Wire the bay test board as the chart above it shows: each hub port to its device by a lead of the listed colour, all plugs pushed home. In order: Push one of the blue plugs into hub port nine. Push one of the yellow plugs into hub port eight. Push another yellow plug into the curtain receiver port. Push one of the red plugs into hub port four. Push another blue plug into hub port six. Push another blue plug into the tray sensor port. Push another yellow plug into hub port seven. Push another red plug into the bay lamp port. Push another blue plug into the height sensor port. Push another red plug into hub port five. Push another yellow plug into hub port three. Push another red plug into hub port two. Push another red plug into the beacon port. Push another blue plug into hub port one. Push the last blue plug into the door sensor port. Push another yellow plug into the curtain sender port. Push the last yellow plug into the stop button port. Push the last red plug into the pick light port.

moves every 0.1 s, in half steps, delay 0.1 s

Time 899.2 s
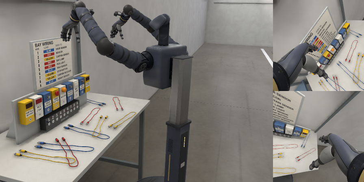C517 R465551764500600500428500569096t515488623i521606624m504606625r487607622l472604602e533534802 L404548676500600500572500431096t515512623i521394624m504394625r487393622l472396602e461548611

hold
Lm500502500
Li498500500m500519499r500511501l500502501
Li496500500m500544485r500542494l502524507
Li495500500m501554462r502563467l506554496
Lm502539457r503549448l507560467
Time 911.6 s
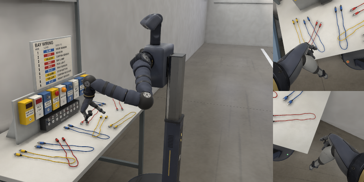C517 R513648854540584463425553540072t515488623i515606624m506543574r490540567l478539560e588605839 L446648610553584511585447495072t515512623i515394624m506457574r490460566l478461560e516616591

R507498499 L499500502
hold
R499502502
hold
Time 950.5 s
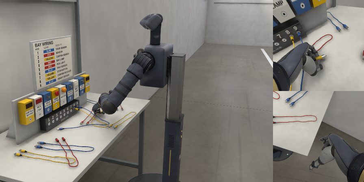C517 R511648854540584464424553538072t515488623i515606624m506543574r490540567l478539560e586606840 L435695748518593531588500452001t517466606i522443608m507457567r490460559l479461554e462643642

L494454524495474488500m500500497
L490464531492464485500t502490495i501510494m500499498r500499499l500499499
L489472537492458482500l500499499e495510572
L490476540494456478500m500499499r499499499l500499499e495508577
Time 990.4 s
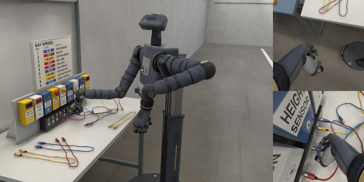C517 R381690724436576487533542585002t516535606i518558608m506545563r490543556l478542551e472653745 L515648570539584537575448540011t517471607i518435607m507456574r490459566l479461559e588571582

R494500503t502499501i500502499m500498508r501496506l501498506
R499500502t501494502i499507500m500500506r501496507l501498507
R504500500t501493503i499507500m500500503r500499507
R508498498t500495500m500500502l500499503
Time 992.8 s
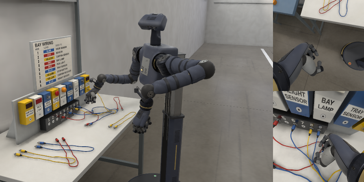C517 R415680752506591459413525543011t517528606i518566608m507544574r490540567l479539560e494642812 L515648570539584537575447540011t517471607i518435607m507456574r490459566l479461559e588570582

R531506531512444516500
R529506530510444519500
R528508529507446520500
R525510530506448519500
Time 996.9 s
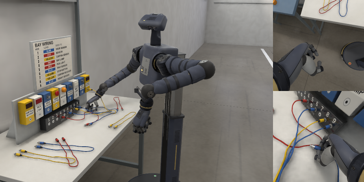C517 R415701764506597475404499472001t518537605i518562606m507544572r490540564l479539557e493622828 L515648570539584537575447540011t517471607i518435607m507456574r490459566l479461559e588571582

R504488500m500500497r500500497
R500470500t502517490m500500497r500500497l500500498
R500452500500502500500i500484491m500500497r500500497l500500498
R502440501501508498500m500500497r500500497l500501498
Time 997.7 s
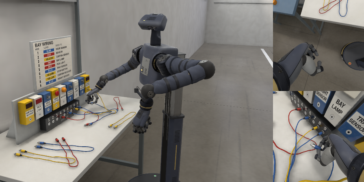C517 R416683764507596475401504486000t518538605i518561606m507544565r491541558l479541552e494615832 L515648570539584537575447540011t517471607i518435607m507456574r490459566l479461559e588571582

R504446505500544484500
R504450502500546484500
R503454504499546486500t501516490m500501499r500502499
R503462504496546486500
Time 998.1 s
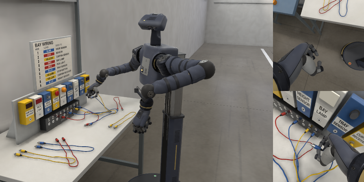C517 R417671765509595471404516524000t518538605i518561606m507544563r490542556l478542551e495619830 L515648570539584537575447540011t517471607i518435607m507456574r490459566l479461559e588571582

R503472504494546485500
R501480503494546485500
R503486504493546487500
R503486504492546489500
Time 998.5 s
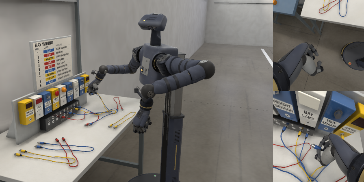C517 R417666766506593463421527554000t518538605i518561606m507545562r490543556l478542551e492625826 L515648570539584537575447540011t517471607i518435607m507456574r490459566l479461559e588571582

R501488503492546489500
R501488503491546491500e484522480
R500490504490546493500
R500490504490546493500
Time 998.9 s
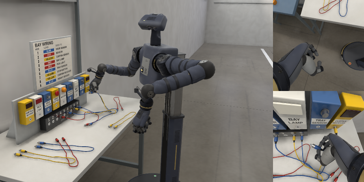C517 R417663766499590457443535574000t518538605i518561607m507545562r490543556l478542551e490629823 L515648570539584537575447540011t517471607i518435607m507456574r490459566l479461559e588571582

R499490506490546493500e489520478
R497492505489546494500e485500494
R498492504489546496500e483484507
R497494505490546497500e483478514
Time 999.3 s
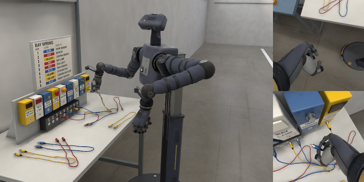C517 R417661767487587452473544586000t518538605i518561607m507545562r490543556l478542551e488632819 L515648570539584537575448540011t517471607i518435607m507456574r490459566l479461559e588570582

R497496505489546499500t501516490i504483489e486484508
R497500505489548499500
R496502507491548500500
R494504506490546501500e501526478
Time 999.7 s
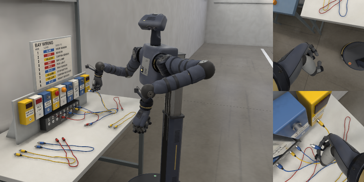C517 R415660769469583454509551585000t518538605i518561606m507545562r490543556l478542551e485632819 L515648570539584537575447540011t517471607i518435607m507456574r490459566l479461559e588571582

R493504505490544501500e503524479
R487508507492536502500
R478512511496526503500
R471514512497518501500
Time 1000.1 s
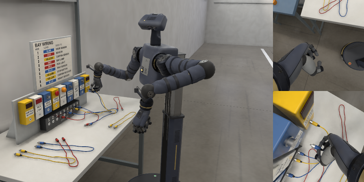C517 R412662770456580458529556578000t518538605i518561606m507545562r490543556l478542551e485636815 L515648570539584537575448540011t517471607i518435607m507456574r490459566l479461559e588570582

R469514511
R472512510
R480508507t500515490i504482489
R489504503
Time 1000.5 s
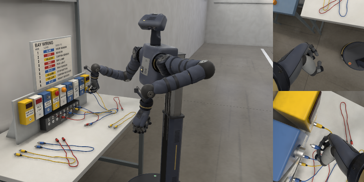C517 R405665773454579460533557575000t517538605i518561606m507545562r490543556l478542551e483637812 L515648570539584537575447540011t517471607i518435607m507456574r490459566l479461559e588571582

R496502503
hold
hold
hold
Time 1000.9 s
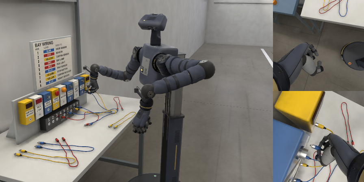C517 R405665773454579460533557575000t516538605i518561606m507545562r490543556l478542551e482637812 L515648570539584537575447540011t517471607i518435607m507456574r490459566l479461559e588571582

R498500499
R496500500500498500500
R491500500500496500500
R488498500
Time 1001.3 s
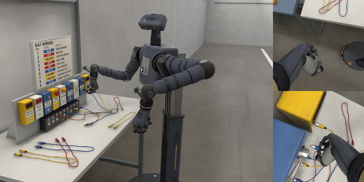C517 R404665773454579460532557576000t516538605i518561606m507545562r490543556l478542551e482637812 L515648570539584537575447540011t517471607i518435607m507456574r490459566l479461559e588571582

R487498502
R488500505
R488500505
R488496505
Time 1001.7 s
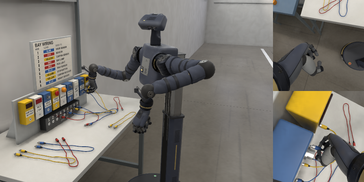C517 R402665773455579459532557576000t515538605i518561606m507545562r490543556l478542551e480637812 L515648570539584537575447540011t517471607i518435607m507456574r490459566l479461559e588571582

R484494505
R481496506
R478496506
R474496506
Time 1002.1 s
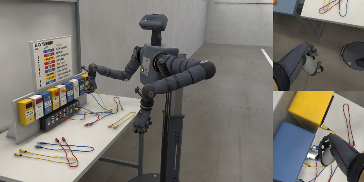C517 R401665774455580460532557576000t512539604i518561607m507545562r490543556l478542551e479636812 L515648570539584537575448540011t517471607i518435607m507456574r490459566l479461559e588571582

R474496506501498503500t508516491i504484491
R473496508
L495500502
R478498506499500502500
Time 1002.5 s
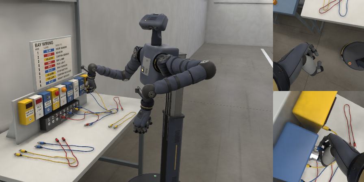C517 R399664774455579459531557576000t512539604i518561607m507545562r490543556l478542551e478636811 L516648570539584537575448540011t517471607i518435607m507456574r490459566l479461559e588570582

hold
R487496507
hold
L495500502
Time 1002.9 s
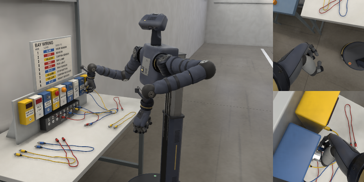C517 R399664774455579459531557576000t512539604i518561607m507545562r490543556l478542551e478636811 L516648570539584537575448540011t517471607i518435607m507456574r490459566l479461559e588570582

hold
hold
hold
R492496502
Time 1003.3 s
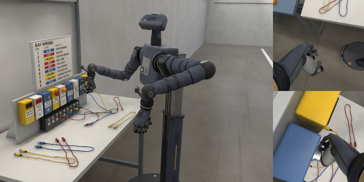C517 R399664774455579459531557576000t512539604i518561607m507545562r490543556l478542551e478636811 L515648570539584537575448540011t517471607i518435607m507456574r490459566l479461559e588571582

R497498501
R505498498
R515498494e508498507
R523500492
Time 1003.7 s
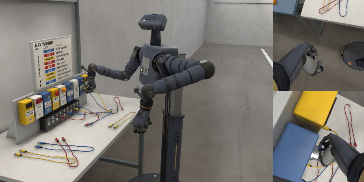C517 R400664773454579459531557576000t515538604i518561607m507545562r490543556l478542551e480636812 L515648570539584537575447540011t517471607i518435607m507456574r490459566l479461559e588571582

R525500491
R522500494
R516500495
Rt503516490
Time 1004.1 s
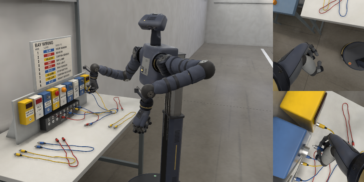C517 R405664772454579459531557576000t516538604i518561607m507545562r490543556l478542551e482637813 L515648570539584537575447540011t517471607i518435607m507456574r490459566l479461559e588571582

hold
hold
hold
R497502501501500503500
R492504502502500505500
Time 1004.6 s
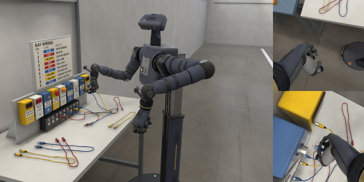C517 R405664772454579459530557576000t515538604i518561607m507545562r490543556l478542551e482637813 L515648570539584537575447540011t517471607i518435607m507456574r490459566l479461559e588571582

R487508502502502508500
R485510503504502509500
R486508504506500510500
R487506502503500511500
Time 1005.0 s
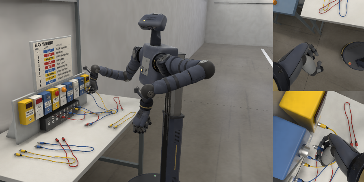C517 R403666773450577461528557577000t515538604i518561607m507545562r490543556l478542551e483637813 L515648570539584537575447540011t517471607i518435607m507456574r490459566l479461559e588571582

R492504502t502516490
R495502502501502503500
R492500502
R489500503
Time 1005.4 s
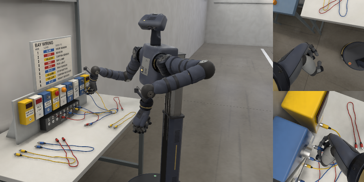C517 R400667773446575463526557578000t514539604i518561607m507545562r490543556l478542551e483638812 L515648570539584537575447540011t517471607i518435607m507456574r490459566l479461559e588571582

R491500504
R494500503
hold
R497498501
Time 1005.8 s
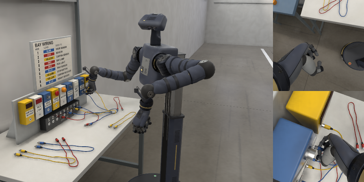C517 R399667774446575463526557578000t513539604i518561607m507545562r490543556l478542551e483637812 L515648570539584537575447540011t517471607i518435607m507456574r490459566l479461559e588571582

hold
Ri504483490
hold
R498498499
R504498497
